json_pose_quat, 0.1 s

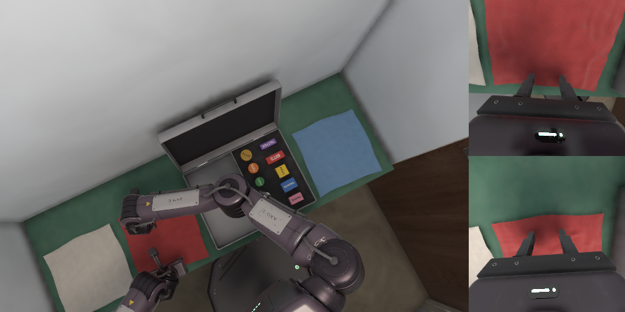R 542 1 835, 15 -8 -98, -45 -89 1, 49. L 373 86 834, 15 -8 -99, -46 -89 0, 50. Base. Camera 302 -159 2110, 11 -14 -98, -77 -64 0
{"right": {"position": [0.542, 0.001, 0.835], "rotation": [0.023, 0.969, -0.230, 0.084], "gripper": 0.049}, "left": {"position": [0.373, 0.086, 0.834], "rotation": [0.019, 0.969, -0.233, 0.084], "gripper": 0.050}, "base": [0.000, 0.000, 0.000]}

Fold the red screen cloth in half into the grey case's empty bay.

{"right": {"position": [0.542, 0.000, 0.836], "rotation": [0.023, 0.969, -0.230, 0.085]}, "left": {"position": [0.373, 0.086, 0.835]}}
